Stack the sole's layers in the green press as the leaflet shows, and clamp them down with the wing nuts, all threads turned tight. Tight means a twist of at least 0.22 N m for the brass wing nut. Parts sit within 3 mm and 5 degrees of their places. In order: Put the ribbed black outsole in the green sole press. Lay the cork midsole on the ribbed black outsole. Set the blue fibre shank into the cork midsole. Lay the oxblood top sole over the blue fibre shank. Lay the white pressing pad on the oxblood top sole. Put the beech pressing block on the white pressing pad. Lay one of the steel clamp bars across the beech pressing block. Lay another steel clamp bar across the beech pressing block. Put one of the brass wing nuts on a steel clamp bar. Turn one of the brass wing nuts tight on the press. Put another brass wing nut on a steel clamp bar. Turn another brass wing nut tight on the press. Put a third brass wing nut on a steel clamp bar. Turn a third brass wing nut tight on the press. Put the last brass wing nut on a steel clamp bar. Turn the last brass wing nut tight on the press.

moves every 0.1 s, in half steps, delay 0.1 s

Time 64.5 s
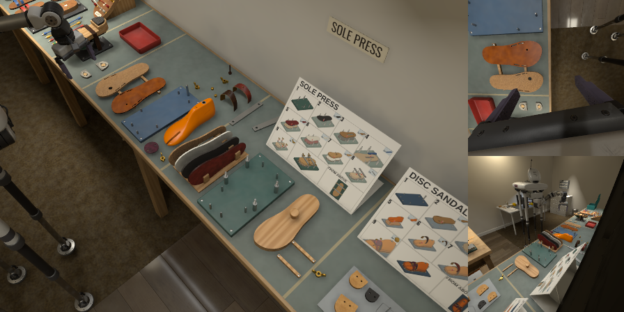C553 R355744534510600501441507420110e262698511

hold
B500499500
B499496501
B498492503
B497488505
B497484506
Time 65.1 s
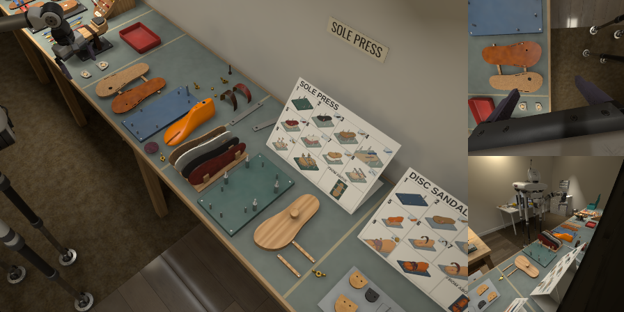C553 R355744533510600501441507419110e262698510

B496479507
B495475508
B494472510
B494469511
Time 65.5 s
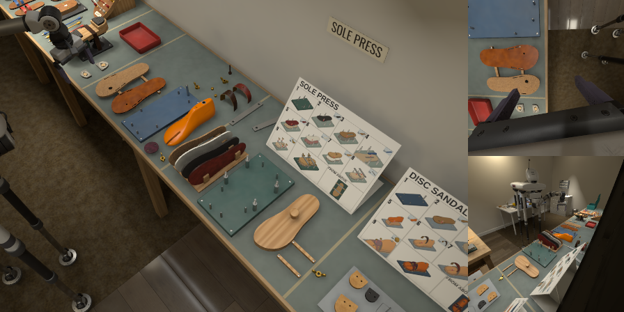C553 R355744527510600501443506418110e262698502

B493466513
B493463513
B492460514
B492458515
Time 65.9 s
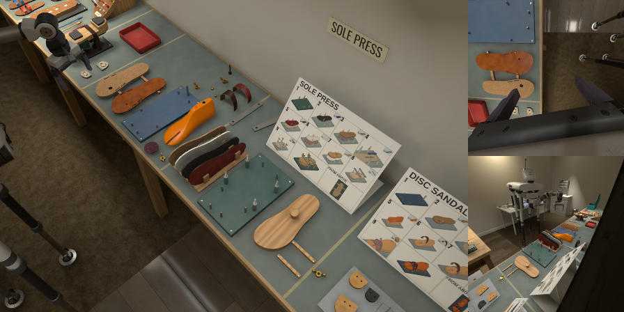C553 R355744517510600501446507416110e263698489

B491456516
B491455516
B491453516
B491453517
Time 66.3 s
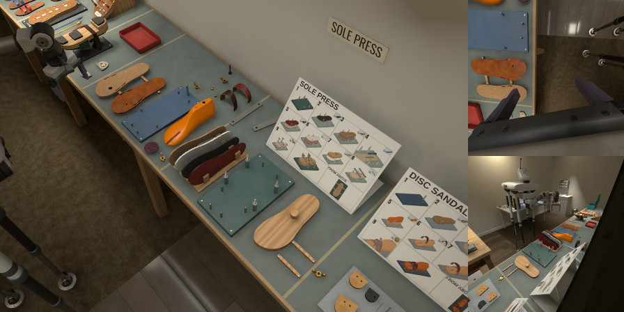C553 R355744504510600502449507414110e265698472

B491452517
B491452517
B491452517
B491453517
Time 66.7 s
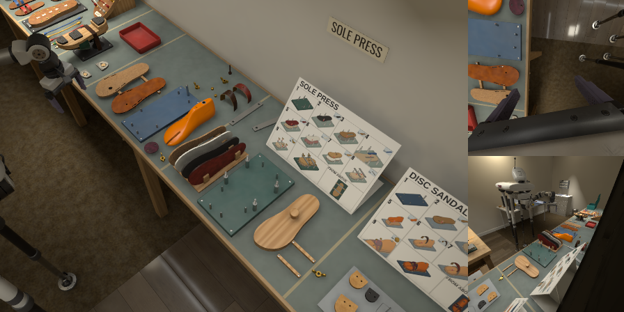C553 R357744490510600502453507412110e268698454

B491454517
B491455516
B491457515
B492459514
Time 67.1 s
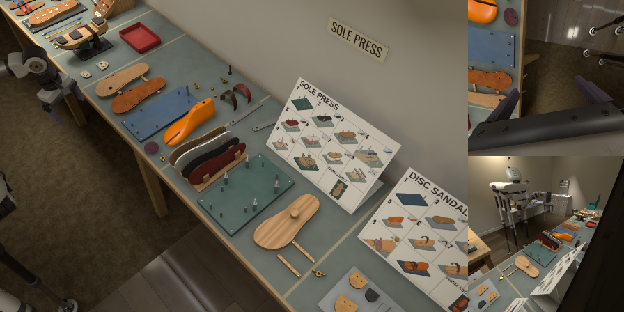C553 R359744477509600503458507410110e272698436

B493462514
B493465513
B493468512
B494471510
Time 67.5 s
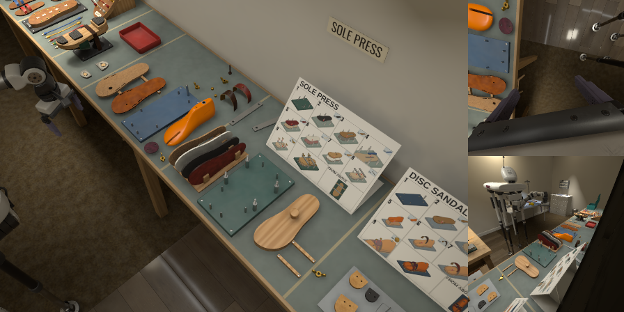C553 R361744465509600503461507408110e276698421

B495474509
B496477508
B496481507
B497486505
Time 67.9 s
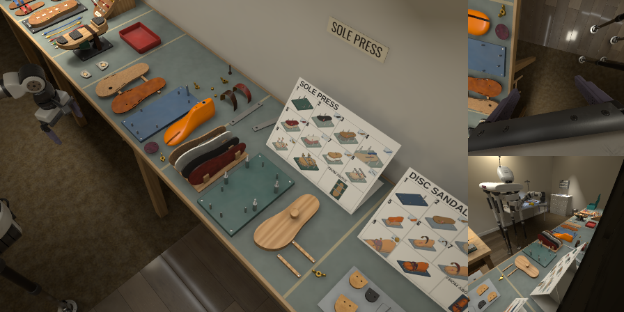C553 R363744457509600503464507407110e279698411

B498490503
B499494502
hold
hold
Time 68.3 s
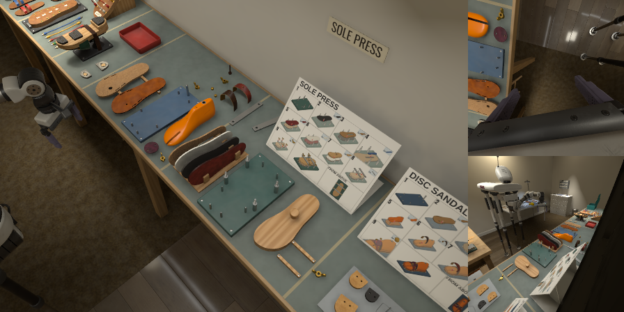C553 R364744454509600504465507407110e280698407

hold
hold
hold
hold
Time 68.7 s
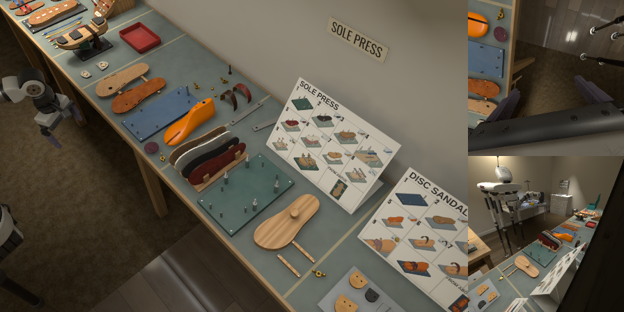C553 R363744454509600504465507407110e280698407

R506502501500502498500
R516506498499504494500
R529510495499506490500e503506506
R543514494499508486500e505504509
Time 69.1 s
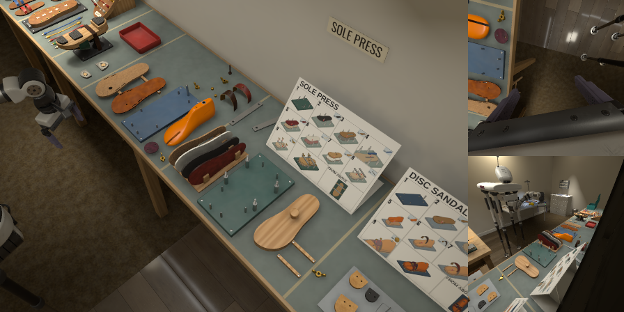C553 R365745454511599503464507407110e280699407

R557516492498510480500e507508513
R572518487497512474500e508516517
R584520482497514470500e508520519
R595518477495516465500e512524523
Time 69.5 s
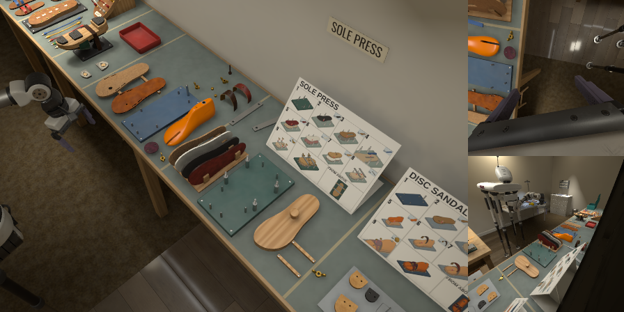C553 R376748452524597501459511410110e282700410

R603514472494516461500e512526525
R612510467494516455500e517528528
R619504460493514451500e515532528
R621496454493512449500e521534530
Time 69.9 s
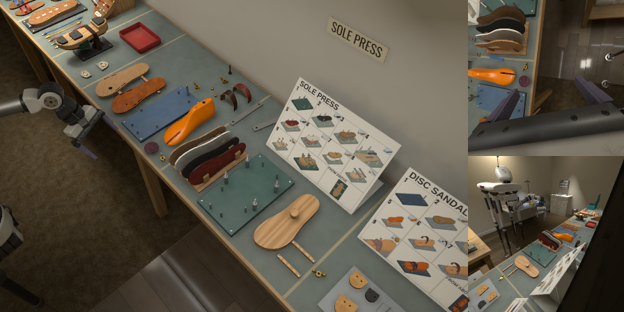C553 R396751447548588494453520414110e285705415

R622488450491510447500e525540533
R622480450489508445500e525540533
R616474449488504442500e531544533
R609468451486500442500e533544533
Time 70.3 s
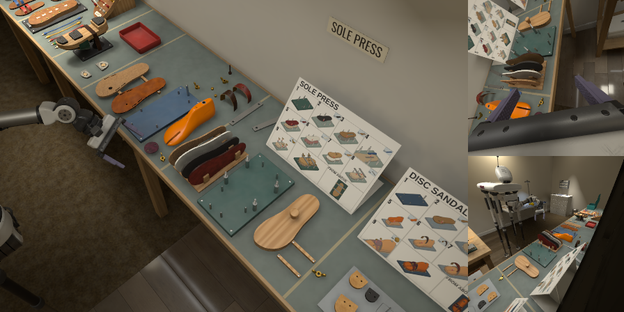C553 R421749438575565485456531416110e289712422

R601464454483496444500e533542531
R593462459483490446500e539546532
R582462466481486450500e539546530
R569464475479482452500e544548526
